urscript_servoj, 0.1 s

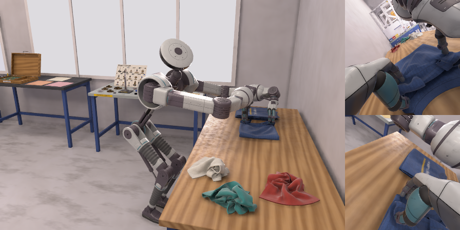R joints 117 -4 -86 83 89 -72 -18, 589 346 847, 6 -24 -97, -24 94 -24, 51, tips 22 23 153, 30 93 154, 6 94 154. L joints 86 59 -43 78 115 -77 -67, 779 396 849, 6 -23 -97, -24 94 -24, 50, tips 22 -23 153, 30 -93 155, 6 -93 155. Torso joints 321. Base. Camera 1130 -1802 1587, -46 83 -31, 87 48 0
servoj([2.0405, -0.0673, -1.5022, 1.4529, 1.5620, -1.2514, -0.3198]) # right
rq_move(146) # right
set_thumb([0.022, 0.023, 0.153]) # right
set_index([0.030, 0.093, 0.154]) # right
set_middle([0.006, 0.094, 0.154]) # right
servoj([1.5087, 1.0231, -0.7511, 1.3678, 2.0111, -1.3457, -1.1752]) # left
rq_move(147) # left
set_thumb([0.022, -0.023, 0.153]) # left
set_index([0.030, -0.093, 0.155]) # left
set_middle([0.006, -0.093, 0.155]) # left
set_torso([0.321])
set_base([0.000, 0.000, 0.0000])

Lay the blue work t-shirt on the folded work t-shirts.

servoj([2.0614, -0.0646, -1.5249, 1.4548, 1.5899, -1.2175, -0.3213]) # right
set_thumb([0.022, 0.022, 0.153]) # right
set_index([0.030, 0.094, 0.154]) # right
servoj([1.5120, 1.0263, -0.7541, 1.3692, 2.0047, -1.3493, -1.1739]) # left
rq_move(148) # left
set_base([0.000, 0.000, 0.0001])
